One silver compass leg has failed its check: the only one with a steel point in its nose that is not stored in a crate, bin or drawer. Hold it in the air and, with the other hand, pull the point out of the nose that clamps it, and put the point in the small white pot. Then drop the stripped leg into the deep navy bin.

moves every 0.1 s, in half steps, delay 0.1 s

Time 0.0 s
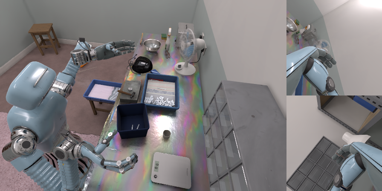C547 R488634314576485563561486422108t516523626i525655627m507655627r489656622l472656603e420715286 L482606436588482455453486413108t516477626i525345627m507345627r489344622l472344603e405637486

hold
R498494501e503502516 L498494501
R496480499e506504547 L496482499e494484500
R494466500499500498500e504496566 L494468500499500498500e489466499
R496456501e503480571 L494456500e485454499
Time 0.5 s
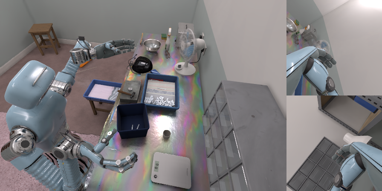C547 R488631314576485563562486422108t516523626i525655627m507655627r489656622l472656603e421715291 L482603436587482455452486413108t516477626i525345627m507345627r489344622l472344603e405635486

R498448501e507466570 L496448501e482446498
R498448501e503462558 L498448501e480444498
R498456501e493464542 L497458499e480446498
R500462500e489466536 L497460499e480448498
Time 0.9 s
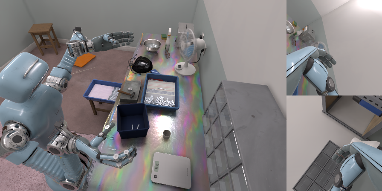C547 R487619315576484563561485423108t516523626i525655627m507655627r489656622l472656603e423709305 L481592436587482455452486413108t516477626i525345627m507345627r489344622l472344603e401624486

R499462498e489466536 L500460500e480448498
R499462498e489464536 L500462500e482448498
R502462499e491462535 L500460500e480446496
R500460500e491460535 L502462499e480444496
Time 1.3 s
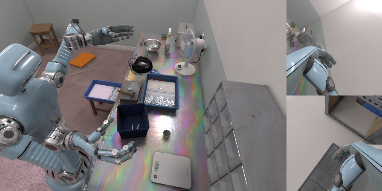C547 R487611314576484563561485422108t516523626i525655627m507655627r489656622l472656603e421701313 L481583436587482455452486413108t516477626i525345627m507345627r489344622l472344603e397612485

R500462500e490460537 L500460500e480442496
R502462499e491458541 L502462499e479440495
R502468499e487462543 L502468499501500502500e479442495
R502482499501500502500e483472542 L502480499e482450496
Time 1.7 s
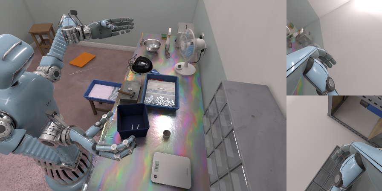C547 R488602314576484563561485422108t516523626i525655627m507655627r489656622l472656603e419692321 L482575436587482455452486413108t516477626i525345627m507345627r489344622l472344603e392599484

R502496499e489486536 L502494499e489472498
hold
R502500499
hold
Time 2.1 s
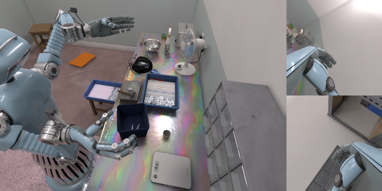C547 R488602314576485563562486423108t516523626i525655627m507655627r489656622l472656603e416688328 L482574436588483455453486413108t516477626i525345627m507345627r489344622l472344603e390592484

hold
hold
Ri498500500m499490502r500497501
Ri495500500m498459499r499473504l501488509
Ri493500500m499432480r500429489l505449516
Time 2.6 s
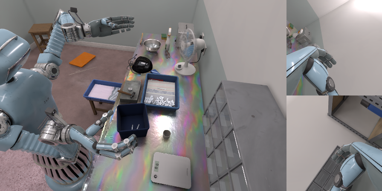C547 R488601314576485563562486422108t516523626i525655627m506654628r489655623l472656603e416688327 L482573436588482455453486413108t516477626i525345627m507345627r489344622l472344603e390592484

Ri493500500m501429458r501418463l508414494
Rr501439449l507420456
Rr501476462l503455448
Rm501496492r501493481l500490465
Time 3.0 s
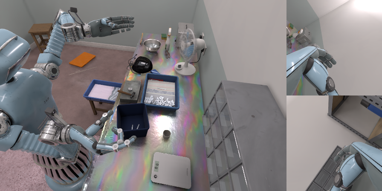C547 R488601314576485563562486422076t516522626i517655627m506575593r489570592l479571601e416688327 L482573436588482455453486413108t516477626i525345627m507345627r489344622l472344603e390592484

Rt500500499m501497493l501500491
Rt500499499r501498496l501500497
Rt500500499l501500497 Li499500500m500503501
Rl501501496 Li497500500m499528501r499514504l500504503
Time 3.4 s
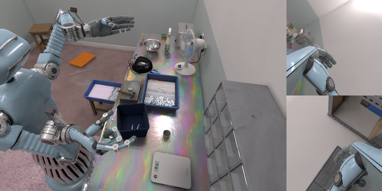C547 R488601314576485563562486422071t516525627i516655627m507569582r490564573l479560567e416688327 L482573436588482455453486413108t516477626i525345627m507345627r489344622l472344603e390592484

Rt500497499l501500497 Li494500500m499561489r499553499l502530515
Li493500500m500574467r501582474l507575506
Li494500500m501556459r502574454l508588471
Lr502541453l506562446
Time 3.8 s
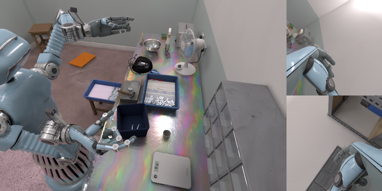C547 R488601314576485563562486422070t516525627i516655627m507569581r491563571l479561563e416688327 L482573436588482455453486413087t516477626i519345627m505403617r488396621l474377618e390592484

Lm501508487r501512476
Lt500501500m500503492r501502493l500502479
Lm500502494r501501497l501500495
Lt500500499r500500496l501500498
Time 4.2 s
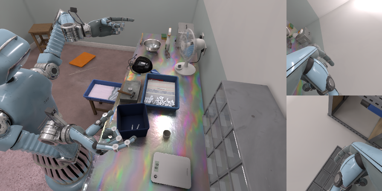C547 R488601314576485563562486422071t517525627i516655627m507569581r491563571l479560563e416688327 L482573436588482455453486413073t516477627i516345627m507430586r490436577l479439565e390592484

Lr500501497l501500498
Lr500501497
Rt500499500i500497500 Lt500498500i500503500r500500498
R496508501496498499500t499505502i500488500e489512481 L501500497494504502500t500494502i500512500
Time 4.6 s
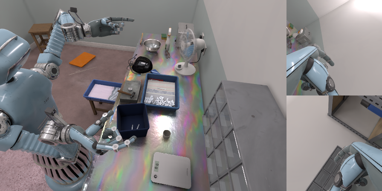C547 R488601314576485563562486422071t517525627i516655627m507569581r491563571l479560563e416688327 L482573436588482455453486413071t516475627i516345627m507431582r491437573l479439563e390592484

R493520504489494498500t499510501i500488500e470528451 L504500494486508503500t500491502i500512500
R493534509479490495500t500510500i500488500e451540426 L509500489480514505500t500489500i500512500r500500499
R489544512473486495500t500514499i500488500e435542408 L510500486475518507500t500491499i500512500
R488548515470484493500i500488500e426536401 L511500488470520506500t500490499i500512500
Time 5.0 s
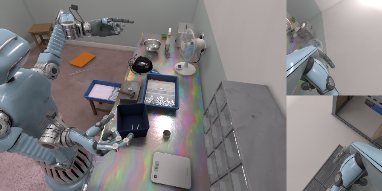C547 R487605316573489567564478426056t516533628i516643627m507569581r491563571l479560563e410693318 L483573434585480452448477418056t516467628i516357627m507431582r491437572l479439562e390594485

R486548515470482493500t500507500i500488500e424526408 L511500488470520506500i500512500
R488548515471482495500i500488500e426518422 L513502487470520506500i500512500
R488548515470484493500t500504498i500488500e428508427 L513502487470520506500t500495498i500512500
R486548515472484493500t500508500i500488500 L513502487470520506500t500492500i500512500
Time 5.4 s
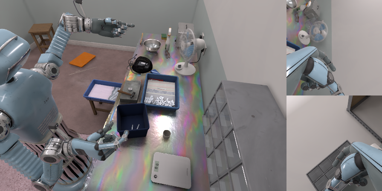C547 R484617320564503576571460442040t516541628i516627627m507569581r491563571l479560563e395699299 L486573431578472444438457434040t516458628i516373627m507431582r491437572l479439562e392599487

R486548515472484493500t500512500i500488500 L512502485470520506500t499488500i500512500
R488546515470484493500t500512500i500488500 L510502486470520506500t499488500i500512500
R489546517471484495500t500512499i500495500 L510502486471520508500t499488499i500512500
R487546517471484495500t499512499i500495500 L512502485471520508500t500488499i500505500
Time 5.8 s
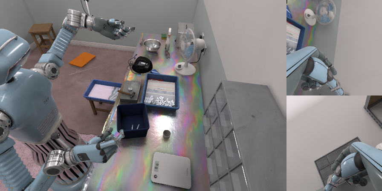C547 R481628324556517581574445461023t517552628i516612627m507570582r491563571l479560563e380698284 L488574428571463440432441456022t516447628i516388627m507431582r491437572l479439562e394604489

R487546517470484493500t499512499i500497500m500499500 L512502485470520506500t500488499i500505500
R489548517470484493500t499511501 L512504485470520506500t499489501i500504500
R489548517470484493500t499510499 L513504487470520506500t499488499
R487546517470484493500t499503501i501496500m500499499r500500499l501500499 L512504485472520505500
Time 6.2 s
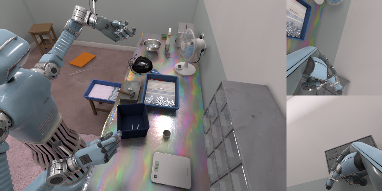C547 R478639328547533582574435483008t517564628i516608627m507570582r491563571l479560563e371686267 L491574425564452440431430482006t517435627i516393627m507431581r491437572l479439562e395609490

R487546517471484495500t498498499i500499500m500499500r500500501l501500500 L512502485472520505500
R487546517471484495500t498502500m500499500 L512502485471520508500
R488546519471484495500t499504500i500499500r500500501 L512502485471520508500
R488546519470484493500t499505500i500497500m500499497r500500497l501500497 L511502483470520506500i500501500
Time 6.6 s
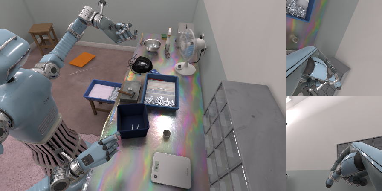C547 R475651331540549578572431507005t517567628i517607627m507569582r491563571l479560563e368668254 L493574421558442442434425509000t517428627i516394627m507431581r491437572l479439562e397613491

R488546519470486493500m500499496r500500496 L511504483470520506500t499498500
R488546519471486495500t498499500i499501500m500501500r500500501l501500500 L511504483470520506500t499500501
R488546519471484495500t498499499m500501500l500500502 L511502483470520506500t500501500i501503499m500500497r500500497l501500498
R488546519470484493500t499501498 L511502483470520506500t499502501i500503500m500499500r500500499l501500500e522524497
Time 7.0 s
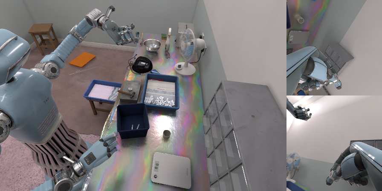C547 R472662335534564569567432530000t518572628i517605627m507568581r491563569l480560561e372655250 L495574418553432449441427535000t518426627i516394628m507432582r491437572l479439562e400618491

R486546520468484494500t498498499 L511502483472520505500t499500499e528530495
R484546522469484496500 L511502483472520505500m500499501e537542491
R486548522471484495500t499499500l501500500 L511502483470520506500e542554488
R488548519471484495500 L511504483470520506500e542560486
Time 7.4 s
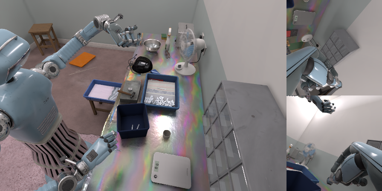C547 R469673339530577557559438553000t517571627i516607627m507569581r491563572l479560563e378645249 L498574415549424457452435559000t518426627i517395628m506432581r491437572l480439562e406625490

R486548520471484495500 L511502482471520508500e542558481
R486546522470484493500 L509500482470520506500t499500501
R486546522470484493500t500499500 L509502482470520506500
R484548522471484495500 L511502483470520506500
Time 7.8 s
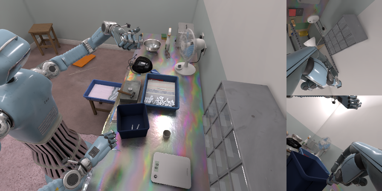C547 R466684343528586542548450572001t516571627i516607627m507569581r491563572l480561563e385640250 L500574411548418468466449579000t518426627i517395628m506432581r491437572l480439562e416637486

R484548522471486495500 L511500482470520506500
R486548520470486493500 L511500482470518506500
R484548520470484493500t500501500 L509500482470518506500
R484548522471484495500 L509502482470520506500
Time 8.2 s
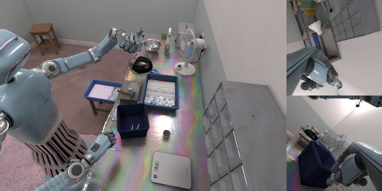C547 R463696347529593525538465586002t516570627i516607627m507569581r491563572l480561563e393635253 L503574408548415480481468593000t518427628i517395628m506431581r491437572l480439562e424649478

R485550524471484495500 L509500482470520506500
R484550522470484493500 L509500482470520506500
R484548520470486493500i500499500 L509500484470520506500
R487542517473488495500 L507500485474518505500
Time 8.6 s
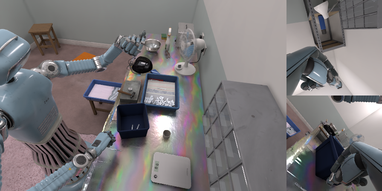C547 R460707351531595507525484596001t516571627i516607627m507569581r491563572l480561563e405630259 L505574404551414492497489599000t518427628i517395628m506431581r491437572l480439562e431660468

R488534515478488497500 L506500487480514505500
R493520509487492498500 L504500492488508502500
R497506503
R498500501
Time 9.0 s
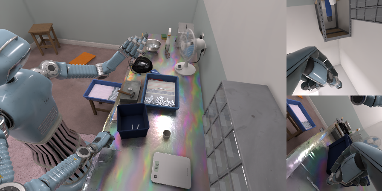C547 R458715354534594495517500599000t516571627i516607628m507569581r491563572l480561563e414625265 L507575402553415500508505600000t518427628i517395628m506431581r491437572l480439562e435666458

hold
hold
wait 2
L497496499499502503500
L497492499493504504500
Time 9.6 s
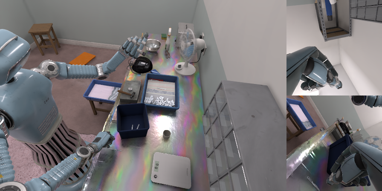C547 R458715354534594494517500599000t516571627i516607628m507569581r491563572l480561563e414625266 L507574402553415500508505600000t518427628i517395628m506431581r491437572l480439562e435666458

L497486499486510509500
L497478499478516516500
L498472501470522523500e504494499
L500470500462528530500e502492499
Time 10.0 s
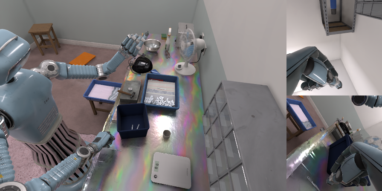C547 R458715354534594494517500599000t516571627i516607628m507569581r491563572l480561563e414625266 L507572402559420504514516598000t518427628i517395628m506431581r491437572l480439562e436666457

L504472501456534538500
L511476496452540546500
L518484492449546554500
L526496483448550563500
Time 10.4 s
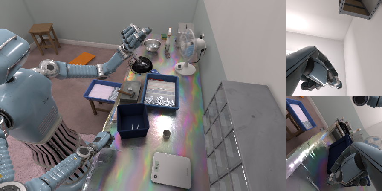C547 R458715354534594494517500599000t516571627i516607628m507569581r491563572l480561563e414625266 L509567402582443509527552581000t518427628i517395628m506431581r491437572l480439562e438664456

L533512472446556571500
L538530457445558578500e513490489
L538552438446560588500e516492484
L529574418451560597500
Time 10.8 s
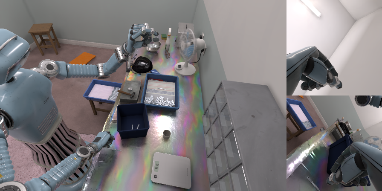C547 R458715354534594494517500599000t516571627i516607628m507569581r491563572l480561563e414625266 L518571395598493483513591540000t518427628i517395628m506431581r491437572l480439562e440662454

L513596402459558603500
L495616394467552607500
L475636392478546609500e509486490
L455646401493540604500
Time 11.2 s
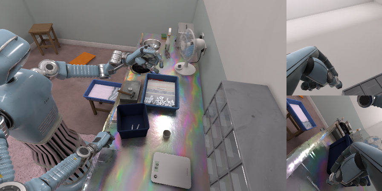C547 R458715354534594494517500599000t516571627i516607628m507569581r491563572l480561563e414625266 L520595372563548439451586517000t518427628i517395628m506431581r491437572l480439562e443660450

L440650425511536593500
L434646451524534581500
L437634477531534565500
L443618501532536550500
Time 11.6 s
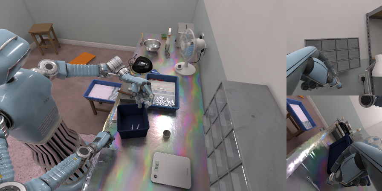C547 R458715354534594494517500599000t516571627i516607628m507569581r491563572l480561563e414625266 L505629354499574433414533538000t518427628i517395628m506431581r491437572l480439562e444657451

L452598521527540535500e495486521
L463576534520542523500e490486527
L476556540512540511500e491488522
L486538541503534503500e490490520
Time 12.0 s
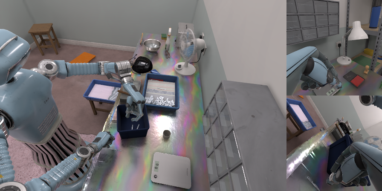C547 R458715354534594494517500599000t516571627i516607628m507569581r491563572l480561563e414625266 L492652358459580455424498565000t518427628i517395628m506431581r491437572l480439562e442655455

L495526540498528501500e490490520
L500516536495522498500e493492517
L502512529494518496500e494494513
L501506523495514498500e493496511
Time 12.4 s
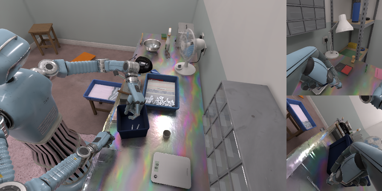C547 R458715354534594494517500599000t516571627i516607628m507569581r491563572l480561563e414625266 L489658367450579465441498580000t518427628i517395628m506431581r491437572l480439562e440653459

L500502519495508498500e496496508
L501502515497506497500e496498506
Le499498503
L501500502
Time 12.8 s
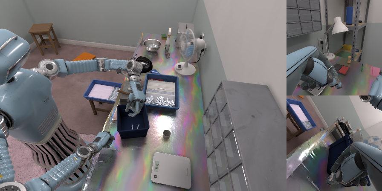C547 R458715354534594494517500599000t516571627i516607628m507569581r491563572l480561563e414625266 L490659371449579466447502585000t518427628i517395628m506431581r491437572l480439562e439652461

L500500500
hold
hold
hold
hold
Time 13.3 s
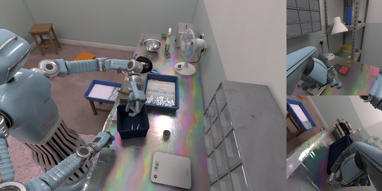C547 R458715354534594494517500599000t516571627i516607628m507569581r491563572l480561563e414625266 L490659372449579466447502585000t518427628i517395628m506431581r491437572l480439562e439652461

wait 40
R508514499
R519528500500502500500
R529542498
R533548497500502500500
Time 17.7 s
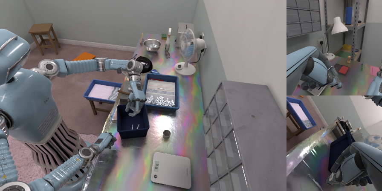C547 R461719354534594494518500598000t516571627i516607628m507569581r491563572l480561563e415628266 L490659372449579466447502585000t518427628i517395628m506431581r491437572l480439562e439652461

R524548496
R514544497500502500500
R506532498
R502520499
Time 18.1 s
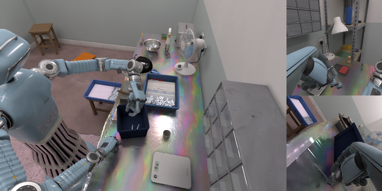C547 R465730353533594494519500598000t516571627i516607628m507569581r491563572l480561563e417638269 L490659372449579466447502585000t518427628i517395628m506431581r491437572l480439562e439652461

R500514500
R498510501
hold
hold
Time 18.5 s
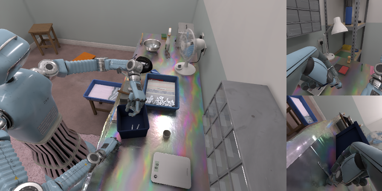C547 R466731353534594494519500598000t516571627i516607627m507569581r491563572l480561563e417641269 L490659372449579466447502585000t518427628i517395628m506431581r491437572l480439562e439652461

Ri500499500
Rt500508499i501495500
hold
R497504499
Rt500506499
Ri500496500
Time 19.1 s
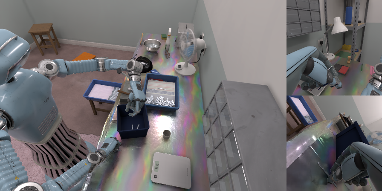C547 R466731353534594494519500598000t516575627i517605627m507571581r491563572l480561563e417641269 L490659372449579466447502585000t518427628i517395628m506431581r491437572l480439562e439652461

Ri500495500
Rt500495501
Ri500495500
Ri500495500
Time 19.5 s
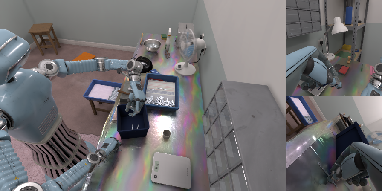C547 R466731353534594494519500598000t516576627i517602627m507571581r491563572l480561563e417640269 L490659372449579466447502585000t518427628i517395628m506431581r491437572l480439562e439652461

R499506498i500495500
Ri501495500
Rt500503498i501495499r499500499l500500499
Rt500506497i501493498m500499496r499500496l501500497
Rt500509496i501490497l501500496
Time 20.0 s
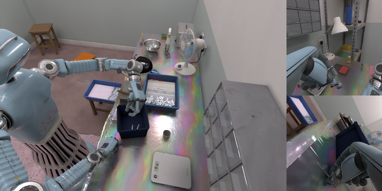C547 R466731353534594494519500598000t516572627i518598627m507570581r491563572l480561563e417640269 L490659372449579466447502585000t518427628i517395628m506431581r491437572l480439562e439652461

Ri501490498m501499496r500500496
Rm501499496r500500496l501500496
Rt500502500i500498500m500499496r500500496
Rt500501501i500500501m500499496r500500496l501500497
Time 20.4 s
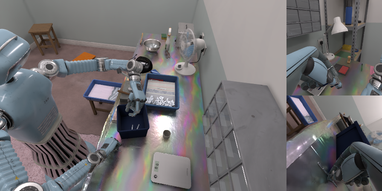C547 R466732353534594494519500598000t517578625i519591625m507570578r491562567l479561559e417641269 L490659372449579466447502585000t518427628i517395628m506431581r491437572l480439562e439652461

Rm500499496l500501497
Rr499501498l500500499 L500500500
Ri500499500
R492504501r499501500
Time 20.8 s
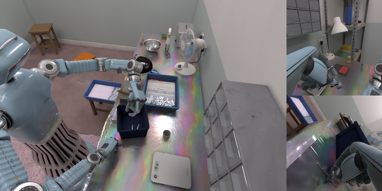C547 R466731353534594494519500598000t517578626i519592626m507571575r491562563l479561555e417641269 L490659372449579466447502585000t518427628i517395628m506431581r491437572l480439562e439652461

R482504502l501500501
R468504505
R458504506m500497498
R451504506r500501500
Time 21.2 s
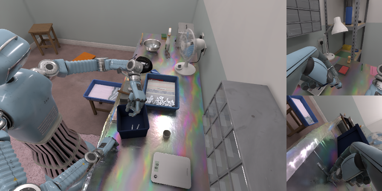C547 R461731354534594494519500598000t517578626i519592626m507571575r490563564l479561556e416641268 L490659372449579466447502585000t518427628i517395628m506431581r491437572l480439562e439652461

R450504509
R450504509
R452504508
R452504508
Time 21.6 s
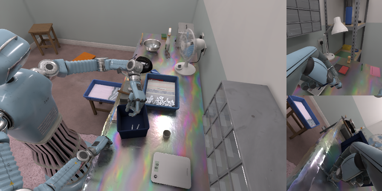C547 R451731356534594493519500598000t517578626i519592626m507570575r491563564l479561556e412643265 L490659372449579466447502585000t518427628i517395628m506431581r491437572l480439562e439652461

R450504509e487512492
R454504507e489510493
R461504505
R473504503
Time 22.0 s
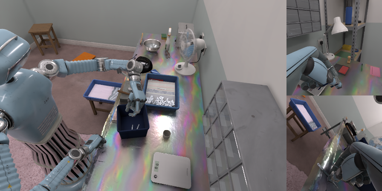C547 R442731358534594494519500598000t517578626i519592626m507570575r491563564l479561556e409645263 L490659372449579466447502585000t518427628i517395628m506431581r491437572l480439562e439652461

hold
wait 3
Rt500502499m500498499
R496502499t500499500i499504501m500498500r500500503l501500502
R496500499t500496500i498511501m500500502l501499504
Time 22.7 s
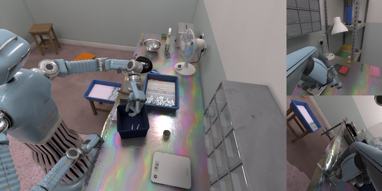C547 R440731358534594494519500598000t517577626i519592626m507570575r491563564l479561556e408646263 L490659372449579466447502585000t518427628i517395628m506431581r491437572l480439562e439652461

Rt500494501i498515501m500500503l501499505
R500498500t499494500i498514500r500500503l501499504
R500496500i498510500m500500502r500500503l501500502
Ri499504500m500500502l501500502
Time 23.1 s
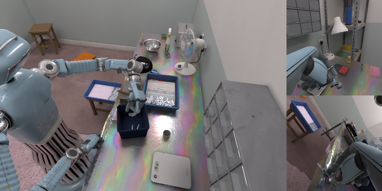C547 R439731358533594494519500598000t517573626i517605627m507570578r491563568l479560561e408646263 L490659372449579466447502585000t518427628i517395628m506431581r491437572l480439562e439652461

R497496499i500499500r500500503
R489494499500498500500t500501500m500499502
R481494500500494500500t500501500
R477498500500492500500t500500499m500499502
